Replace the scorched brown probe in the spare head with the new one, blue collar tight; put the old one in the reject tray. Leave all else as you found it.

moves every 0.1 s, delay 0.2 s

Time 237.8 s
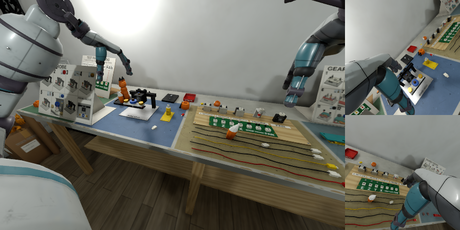C533 R581531324500600500565499576119t521486652i530630654m506630655e635506216 L436537388500600500434499425119t521514652i530370654m506370654e352559319

hold
L501500500
L503500501 B500500502
L507500501500501500500 B500500504
L510500502500502500500 B500500507
L512500502500502500500 B500500509
L515500503500502500500 B500500511
L518500503500503500500 B500500513
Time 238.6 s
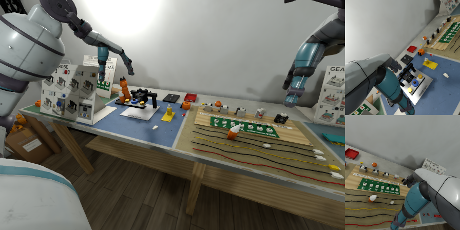C533 R581531324500600500565499576119t521486652i530630654m506630655e635506217 L439536388499600499433499426119t521514652i530370654m506370654e352557320

L521500503500503500500 B500500515
L523500503500503499500 B500500517
L525500503500504499500 B500500518
L527500503500504500500 B500500520
L529500503500504500500 B500500521
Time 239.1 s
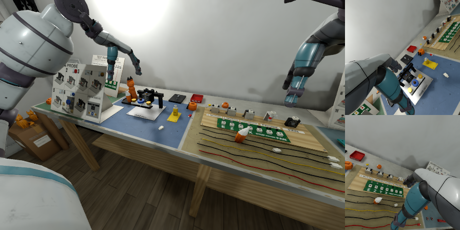C533 R581531324500600500565499576119t521486652i530630654m506630655e635506218 L449536390499600499429499429119t521514652i530370654m506370654e354551324

L532499502501504499500 B500500522
L533500502501505499500 B500500523
L534500501500505500500 B500500525
L534500501500505500500 B500500525
L535499500500505499500 B500500525
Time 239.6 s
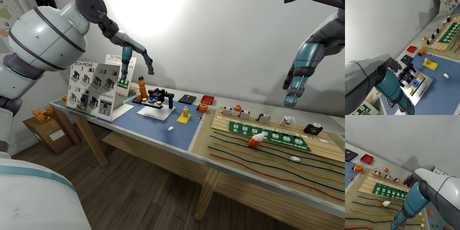C533 R581531324500600500565500576119t521486652i530630654m506630655e634506218 L465537391499600500424499435119t521514652i530370654m506370654e359541329

L536500500500506499500 B500500525
L536500499500505499500 B500500526
L535500498500505500500 B500500526
L534499498501505499500 B500500526
L534500497501505499500 B500500525
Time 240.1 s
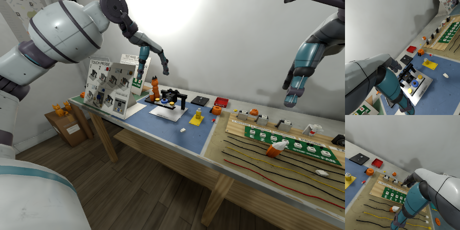C533 R581531324500600500565500576119t521486652i530630654m506630655e634506218 L483536391499600499418499442119t521514652i530370654m506370654e366529336

L533500496500505499500e518485512 B500500524
L532500496500505500500 B500500522
L530500496500504500500 B500500521
L528500496500504499500 B500500520
L525499496500504499500 B500500520
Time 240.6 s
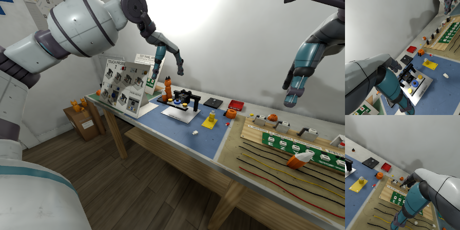C533 R581531324500600500565499576119t521486652i530630654m506630655e635506218 L500537389499600500413499450119t521514652i530370654m506370654e376520342

L523500496500504499500 B500500518
L521500496500503500500 B500500516
L519501496500503500500 B500500513
L516500496 B500500512
L513499497500502499500 B500500510
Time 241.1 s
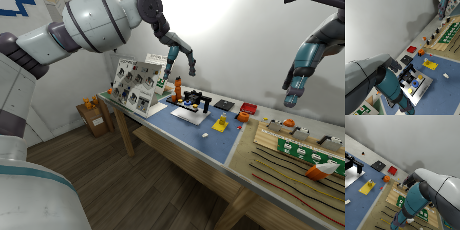C533 R581531324501600500565499576119t521486652i530630654m506630655e635506217 L512537387499600499411499455119t521514652i530370654m506370654e384514345

L510499498 B500500508
L507500498500501500500 B500500505
B500500503
hold
hold
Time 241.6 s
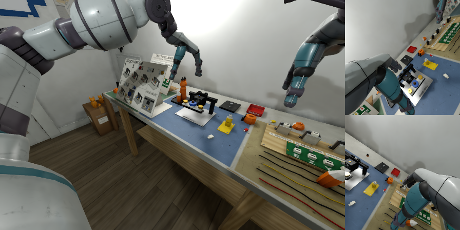C533 R581531324501600500565499576119t521486652i530630654m506630655e635506217 L518537385499600499409499458119t521514652i530370654m506370654e387511347

hold
Li499500500m500504500
Li497500500m500529496
Li494500499m501562475
Li493500499m502564452
Lm502543448
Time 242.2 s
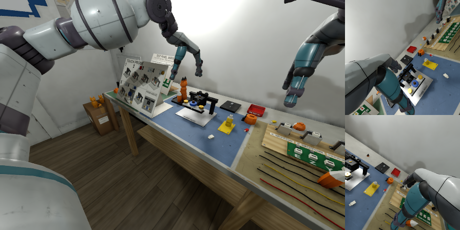C533 R581531324500600500565499576119t521486652i530630654m506630655e635506216 L518537385499600500409499458114t521514652i528371654m506388653e387511347

Lm502517467
hold
Lm501502492
hold
L501501500t500499500i499508502m500500496
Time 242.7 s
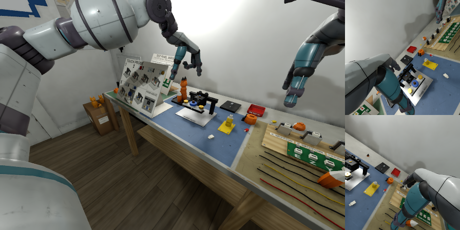C533 R581531324500600500565499576119t521486652i530630654m506630655e635506216 L518537385499600500409499458086t521514652i522371653m508445598e387511347

L504508501500501500500t500496501i499512502
L508518502500503500500t500492501i500514501
L514531503500505500500t500490501i500512500
L518540504500507500500t500489501i500511500
L520544504500508499500t500489500i500510500
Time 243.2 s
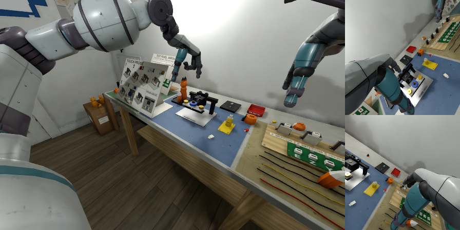C533 R581531324500600500565499576119t521486652i530630654m506630655e635506217 L520541386499600500408499460073t522508653i521384654m509445593e389512348

L519543504500507499500t500489500i500511500
L514535503501505499500t500489500i500511500e508510507
L509525502501503499500t500489500i500511500
L504515501t500489500i500505500
L501508500t499490500i500505500
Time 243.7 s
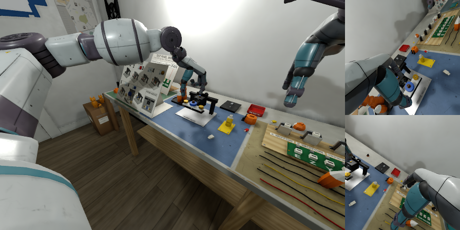C533 R581531324500600500565499576119t521486652i530630654m506630655e635506216 L528561387499600500404500471048t522491653i521401654m509445593e394516352

Lt499490500
Lt500495499i501509499m500500499
Lt500501500i500501500m500501500
Lt501500500m500501500
Lt500497500i500501500m500500501
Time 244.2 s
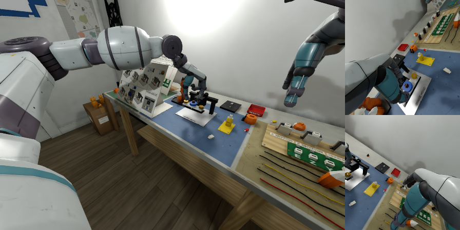C533 R581531324500600500565499576119t521486652i530630654m506630655e635506216 L529564387500600500404500471030t521478653i522410654m509445593e394516352

Lt501484498i502514498m500500497
Lt500498500i500499500m500499500
hold
L500501500
L500506498
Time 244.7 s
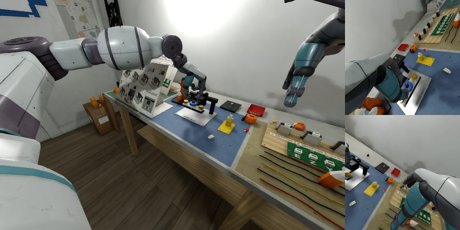C533 R581531324500600500565499576119t521486652i530630654m506630655e635506216 L529564387500600500404500471021t522471653i523414654m509446592e393516352

L499513495
L497516494
L495515494
L492509499
L489505504
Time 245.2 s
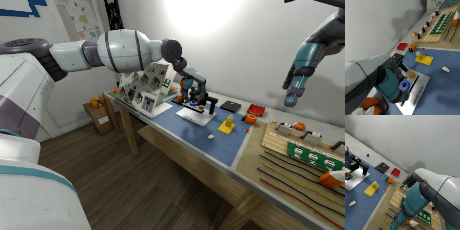C533 R581531324500600500565499576119t521486652i530630654m506630655e635506216 L528569385500600500404500471029t521476653i522408654m509445593e392518351

L488502509
L488503512i500504500
L485502514i500507500
L480501513i500509500
L477499503i501510500
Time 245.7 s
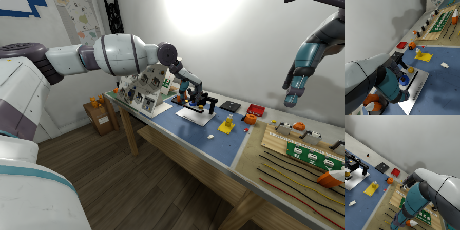C533 R581531324500600500565499576119t521486652i530630654m506630655e635506217 L524570389501600501404501472033t521476653i521402655m509445593e388520350

L478497490i501508500
L488499481i500505500
L501504478i500499500
L513506478i500496500
L519502480e511494506
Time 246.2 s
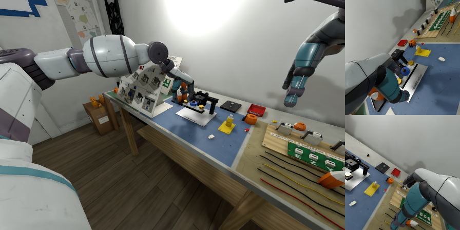C533 R581531324500600500565499576119t521486652i530630654m506630655e635506217 L515570386501600501404501471028t521476653i522412655m509445593e381524346

L526497490i499492501e521490511
L529495504i498490501
L519499517i498488501
L502506525500500500500i497488501
L491507523i499498500
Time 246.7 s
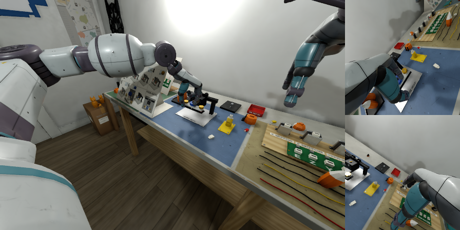C533 R581531324500600500565499576119t521486652i530630654m506630655e635506217 L526569381500600500404500472028t521476653i523410655m509445593e390519351

L489503518i500503500
L486501514i501508499
L481500512i501510499
L477498502i501512499
L478496490i501510500
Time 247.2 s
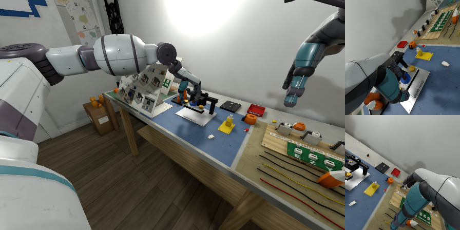C533 R581531324500600500565499576119t521486652i530630654m506630655e635506217 L522570390501600500404501472033t521477653i521401655m509445593e387521349

L488498481i501507500
L501503479i500501500
L513505478i500497500
L520502480
L526498490i499492501
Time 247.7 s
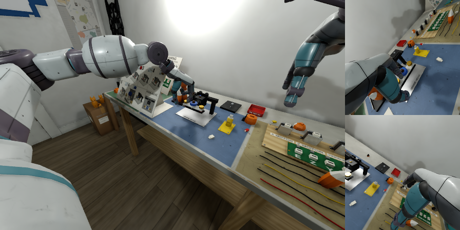C533 R581530324500600500565499576119t521486652i530630654m506630655e635506217 L516570384501600500404501472027t521476653i522413654m509445593e382524347

L528495504i499490501e526487513
L519499517i498489502
L504505525i497488501
L496506519i499498500
Li500503500
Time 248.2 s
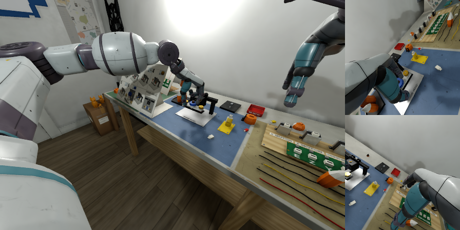C533 R581531324500600500565499576119t521486652i530630654m506630655e634506217 L526569383500600500404500472031t521476653i522406655m509445593e390519351

L498501501i500506500
Li500508500
Li501509499
Ri499500500m500494500 Li501510499
Ri496500500m500465495 Li501510499
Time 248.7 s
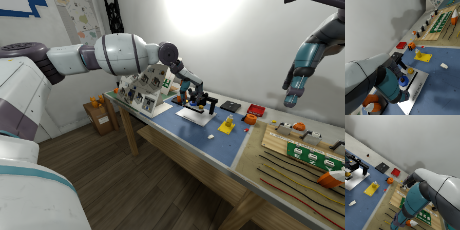C533 R581531324500600500565499576119t521486652i530630654m506630655e635506217 L526570386501600500404501472033t521477653i521402655m509445593e390520351

Ri493500499m501435470 L498502500i501511499
Ri493500499m502436449
Rm503461446 Li501512499
Rm502487466 Li501513499
Li502514499
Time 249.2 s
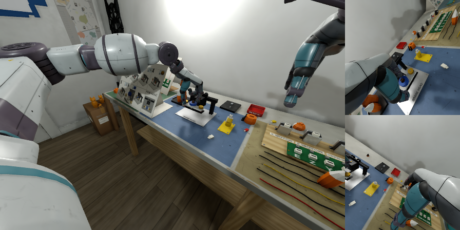C533 R581531324500600500565499576088t521486652i523629653m507561616e635506217 L526570387501600500404501472032t521477653i521403655m509445593e390520351

hold
Li502514498
Rt500501500i500492502 Li502515498
Rt500504501i500488502 L495503505
Rt500508501i500486501 L491503510
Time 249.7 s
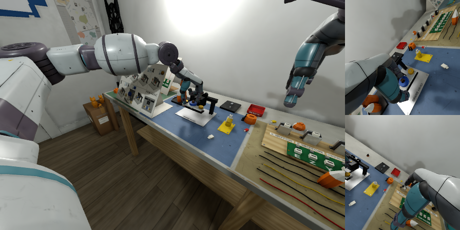C533 R581531324500600500565499576084t521487652i522628653m508555593e635506217 L526570387501600501404501472029t521477653i522410654m509445593e390520351

Rt500510501i500488500 L487504512
Rt500511501i500490500 L483504510
Rt500511500i500490500 L480505503i501510499
Rt500511500i500489500 L480504495
Rt500511500i500489500 L484503487i500503500
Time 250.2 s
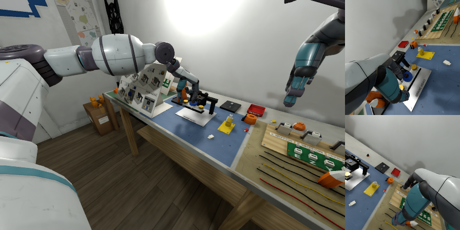C533 R581531324500600500565500576061t522500653i522608654m508555593e635506216 L520570391501600501404501471026t521477653i523415654m509445593e386522349

Rt500510500i500489500 L491500484i499495501
Rt500511500i500489500 L498499482i499491501
Rt500510500i501489500 L503499482i499491501
Rt500510500i501489500 L509500484
Rt500510500i501490501 L514500487i499494500
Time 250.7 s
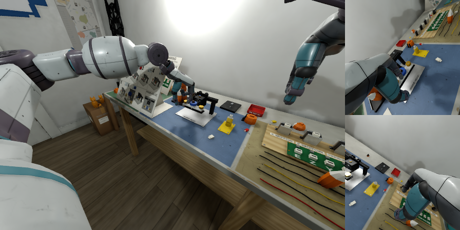C533 R581531324500600500565499576036t522517653i522591654m509555593e635506216 L516570383500600500404501472027t521476653i522413654m509445593e381524346

Rt500510500i500496500 L518501494i499494500
Rt500510500i500496500 L520501500i499492500e517492509
L518502508i498489501e516495509
Rt500506498i501490498m500500498 L513502516i498487502
Rt500501500i500499500m500500499 L506502521i497489501
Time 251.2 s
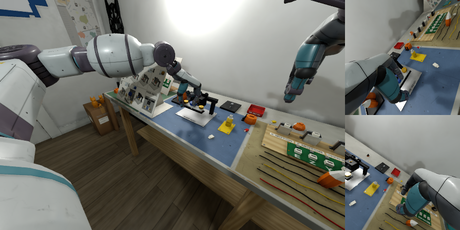C533 R581531324500600500565499576017t522531654i523581655m509555593e635506217 L524570380500600500404500472028t521476653i524412654m509445593e387521350

Rt500502500 L500502520
Rt500505499i500496499 L495502518i498499500
Rt501520495i503482494m500500497 L492501516i499503500
Rt500501500i500502500m500500501 L488501513i499505500
L485501509i500507500
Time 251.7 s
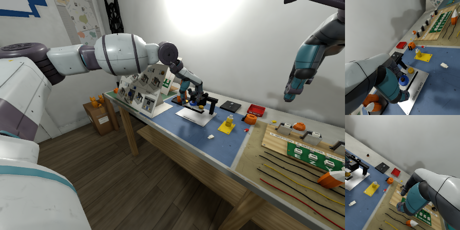C533 R581531324500600500565499576004t522539652i524572653m509555592e635506217 L524570388500600500404500472034t521477653i520399655m509445593e389520351

Rt499491503m500500502 L482501502i500508500
L482500495i500509499
L485500488i501510499
L490501483i501510499
L498501479
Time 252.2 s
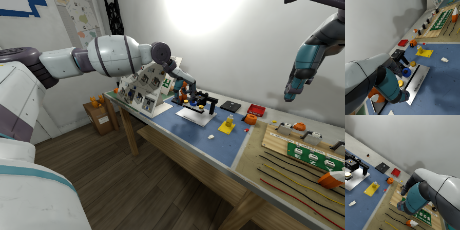C533 R581531324500600500565500576011t521536653i523580654m509555593e635506216 L516570389501600501404501471031t521477653i521407655m509445593e383524347

L505501479
L511500482i499500500
L514500487i499498500
L517500494i499496500
L519501501i498494501
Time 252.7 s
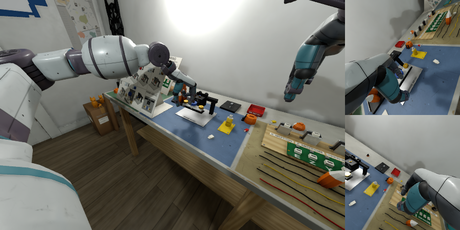C533 R581531324500600500565499576011t521536653i523580654m509555593e635506217 L518570380500600500404500472027t521476653i522414654m509445593e382523347

L517501508i498492501e517495509
L513501515i497488502
L507502520i497485502
L501502524i495485501
L495503520
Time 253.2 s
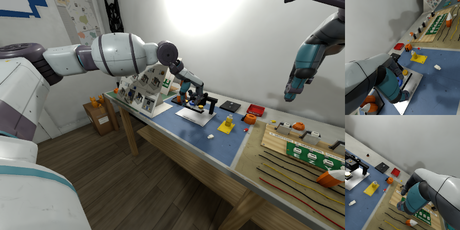C533 R581530324500600501565499576011t521536653i523580654m509555593e634506217 L526569383500600500404500473030t521476653i522407655m509445593e389520351

L491503517
L488501513i499502500
L484500509i499505500
L482500502i500507500
L482501496i500508500
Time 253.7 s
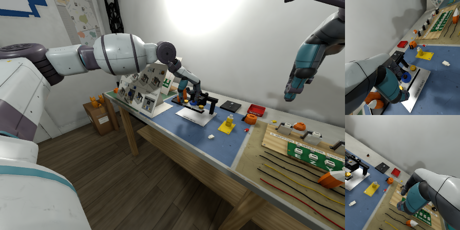C533 R581531324500600500565499576011t521536653i523580654m509555593e635506216 L521569390500600500404500472034t521476653i521400655m509445593e387521350

L486501489i500509500
L490501483i500510499
L497501479i500507499
L505501478
L511501482
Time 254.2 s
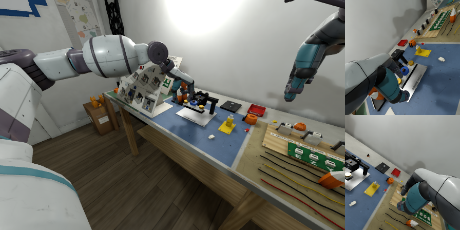C533 R581531324500600500565499576011t521536653i523580654m509555593e635506216 L515569385501600501404501471028t521477653i522411654m509445593e381524346

L515501487i499498500
L517500494i499496500
L519500501i498494501
L517501508i498491501
L514502515i497488502e514497508
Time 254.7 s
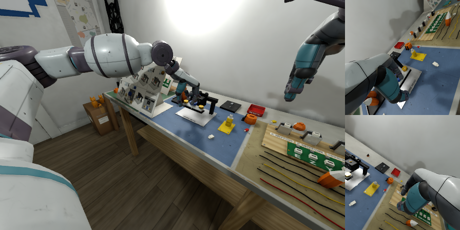C533 R581530324501600500565499576011t521536653i523580654m509555593e635506217 L522569379500600500404500472025t521476653i523417653m509445593e386521348

L507503520i496484502
L501503523500500500500i496490501
L504502516500504500500i498496500
L511502509500509500500i499500500
L512503504501513500500i499503499
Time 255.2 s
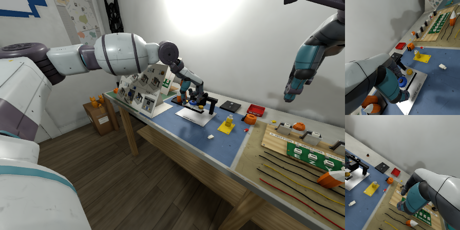C533 R581531324500600500565500576011t521536653i523580654m509555593e635506216 L526570386500600500403500475033t521476653i521401655m509445593e391520351

L506503502501514500500i500505499
L501504501500514500500i501506500
L499504501500513500500
L499503500500509500500
Li500501500
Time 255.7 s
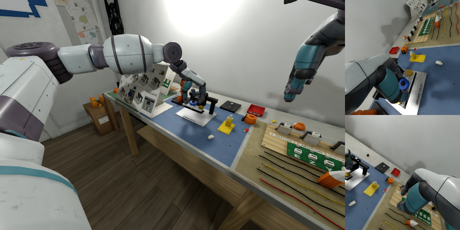C533 R581531324500600500565499576011t521536653i523580654m509555593e635506216 L529571388500600500400500498030t521477653i522407655m509445593e396520354

hold
L500499500
hold
hold
Lt500497500i500505500
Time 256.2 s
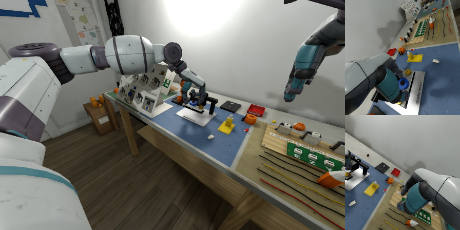C533 R581531324500600500565499576011t521536653i523580654m509555593e635506216 L529572388500600500400500501030t521477653i522408655m509445593e396520354

Lt500494500i501508500
Lt500491500
Lt500490500i501507500
Lt500500499i500504499
Lt501497499i501508498m500501497
Lt501493498i502512497m500501496
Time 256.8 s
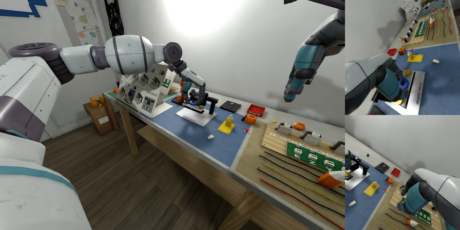C533 R581531324500600500565499576011t521536653i523580654m509555593e635506216 L529572388500600500400500501020t521470654i522413656m509445593e396520354

Lt501491498i502512497
L499500500500495500500t501489498i502513497m500500496
L499500500500485500500m500500496
L499500500500477500500t501490498m500500496
L499500500500473500500m500500496e492496495
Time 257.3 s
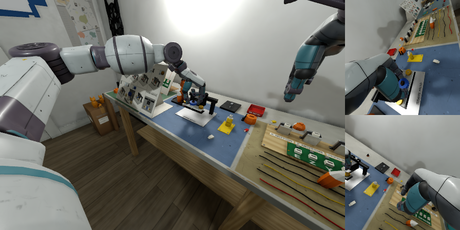C533 R581531324500600500565500576011t521536653i523580654m509555593e635506216 L529572387500600500400500496019t521470653i523415655m509446588e395519353

R497501503 L499496500500477500500m500500496
R491505511500501500500 L500488500500487500500
R482509521 L499479500m500500496
R474513531500502500500 L498474501
R469516537500502500500e479498542 L491472502
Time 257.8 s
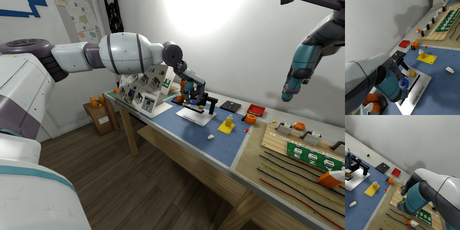C533 R579532326500600500566500575011t521536653i523580654m509555593e633506222 L529568388500600500407500463019t521470653i523416655m509446582e393516352

R467517540500502500500e475498545 L481469504m500498498
R467517541500502499500e474500544 L468470505
R466517541501503499500e472502544 L460470507
R466518540501503500500e469503544 L455473508
R466518540501502500500e469505541 L454473508
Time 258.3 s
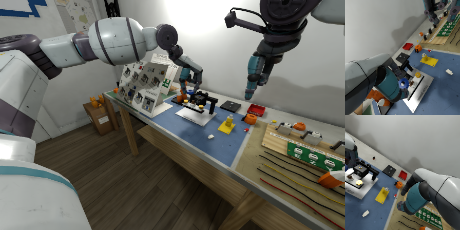C533 R563540346500600499568500573011t521536653i523580654m509555593e620506244 L520554389500600500407500463020t521470653i523416655m509444578e385517348

R466518540501502500500e467506540 L454474508
R467518541501502500500e465507539 L454474509
R467517541501502500500e462505538 L454474509
R466517541501502500500e461505535 L453476509
R466517540501503500500e458499532 L452479509
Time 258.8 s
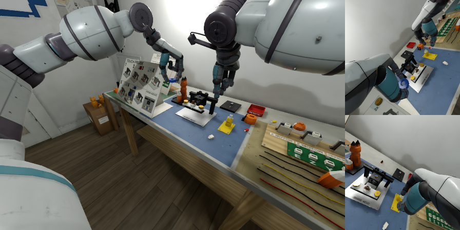C533 R547549366500600499571501570011t521536653i523580654m509555593e603509265 L497540394501600500407501464020t521470653i523416655m509444578e373524341

R468517538e458494527 L452483509
R473515533501502500500e462496523 L457487508
R480514524e473503517 L467492506
R489511515502501500500e485505510 L479494504
R496508507 L489497502
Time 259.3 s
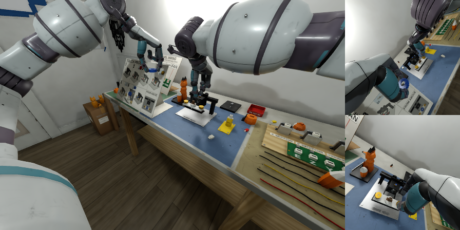C533 R531557385500600498574501567011t521536653i523580654m509555593e584508279 L474531398501600500407501463020t521470653i523416655m509444578e366531335

R500505502 L494499501
hold
L499500500
hold
Lt502489498i501511498
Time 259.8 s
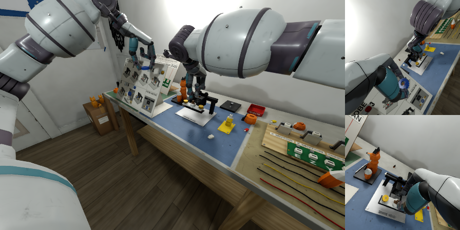C533 R529560388500600500575500567011t521536653i523580654m509555593e582509280 L469529399500600500407500464020t521470653i523416655m509444578e365532335

hold
hold
R500506499500501500500t500505500i500499501
R501512497t500507500i500497501
R501516498500501500500i500496500
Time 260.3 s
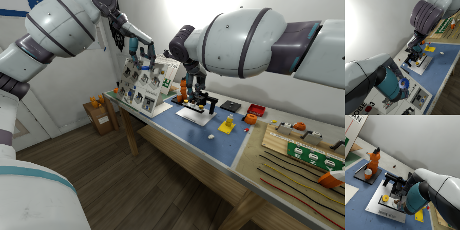C533 R529561388500600500575500566011t521536653i523580655m509555593e582510280 L469529399500600500407500463020t522470653i523416655m509444578e365532335

R501515499500501500500t500506500i501493500
R500512500t500505500i501494500
R500507500t500505500i501495500
R500503500t500505500i501494500
Rt500501499i500498499
